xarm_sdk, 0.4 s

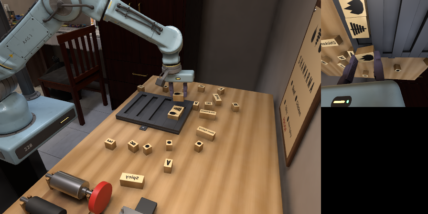R 630 273 72, 9 1 -100, -99 -12 -9, 39. Base. Camera 843 -388 449, -32 78 -54, 93 37 -1
arm.set_servo_cartesian([629.7, 273.3, 71.9, -174.9, 0.1, -83.2])
arm.set_gripper_position(460)
base.move(0.0, 0.0, 0.0)

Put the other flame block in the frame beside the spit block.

arm.set_servo_cartesian([643.7, 261.8, 70.0, -174.2, 0.1, -90.8])
arm.set_gripper_position(366)
base.move(-0.1, 0.0, 0.0)
